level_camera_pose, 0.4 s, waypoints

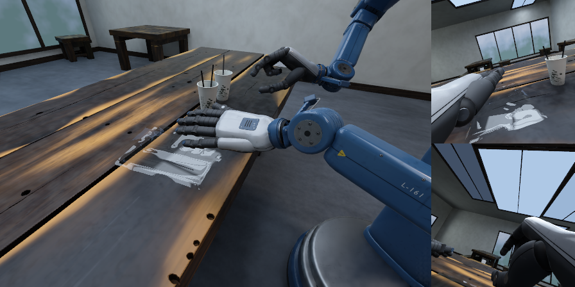R 154 226 693, -87 48 -15, -50 -84 21, 22, tips 22 36 176, 22 97 178, 9 62 105, -14 57 94, -31 55 84. L 43 358 501, -18 85 49, 90 34 -26, 42, tips 79 -147 106, 38 -203 138, 6 -218 145, -25 -206 138, -56 -171 126. Camera 1210, 1 58 82, 100 -2 0
R538557423413548485450416521022t500500500i500500500m500500500r500500500l500500500 L511590375482585549590534474042t500500500i500500500m500500500r500500500l500500500

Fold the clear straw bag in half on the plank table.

R541558420420556478446417486022i500501500m500500501r500500501 L502610368477595521573532439042i501500500r500501500l499497495
